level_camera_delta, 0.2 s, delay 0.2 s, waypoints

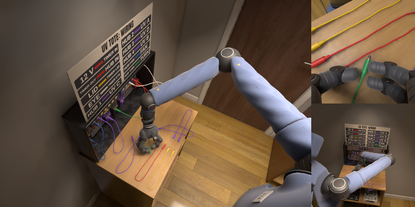R 45 1123 513, 10 93 -36, -92 -5 -40, 14, tips 0 -19 159, 15 17 160, -15 17 160. Base. Camera 1132, 5 79 61, 100 -7 0

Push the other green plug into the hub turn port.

R500501500499501500486t500507500i500492500m500493500 B500500500
